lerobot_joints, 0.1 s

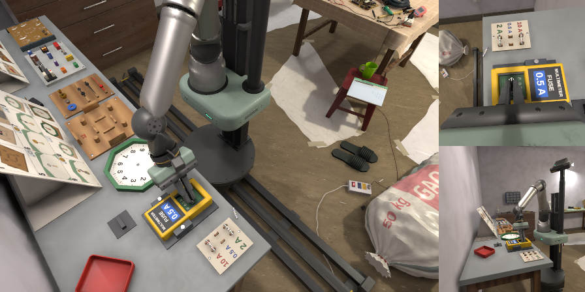R joints -54 26 -24 107 54 44 87, 443 384 44, 1 49 -87, 100 -3 0, 5. Torso joints 369. Camera 598 686 697, -40 -45 -80, -73 68 -2
{"j1.pos": -54.1, "j2.pos": 26.3, "j3.pos": -24.5, "j4.pos": 107.3, "j5.pos": 53.8, "j6.pos": 43.9, "j7.pos": 86.7, "grip.pos": 5, "t1.pos": 369.3}

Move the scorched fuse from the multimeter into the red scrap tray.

{"j1.pos": -54.2, "j2.pos": 26.0, "j3.pos": -24.7, "j4.pos": 107.0, "j5.pos": 53.4, "j6.pos": 44.3, "j7.pos": 87.1, "grip.pos": 0, "t1.pos": 369.4}
